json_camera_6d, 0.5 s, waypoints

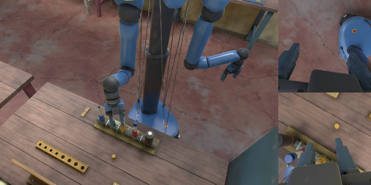R -114 163 979, 10 92 39, -97 18 -18, 41. L 650 -108 1370, -3 62 79, -94 25 -23, 94. Base. Camera 1135, 3 -61 -79
{"right": {"position": [-0.114, 0.163, 0.979], "rotation": [0.235, 0.359, -0.903, -0.967, 0.181, -0.179], "gripper": 0.041}, "left": {"position": [0.650, -0.108, 1.370], "rotation": [0.334, 0.748, -0.574, -0.942, 0.246, -0.227], "gripper": 0.094}, "base": [0.000, 0.000, 0.000]}

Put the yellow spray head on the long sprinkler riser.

{"right": {"position": [-0.135, 0.267, 1.025], "rotation": [0.446, 0.295, -0.845, -0.868, 0.373, -0.328], "gripper": 0.041}, "left": {"position": [0.650, -0.109, 1.371], "rotation": [0.334, 0.748, -0.574, -0.942, 0.246, -0.227], "gripper": 0.094}, "base": [0.000, 0.000, 0.000]}
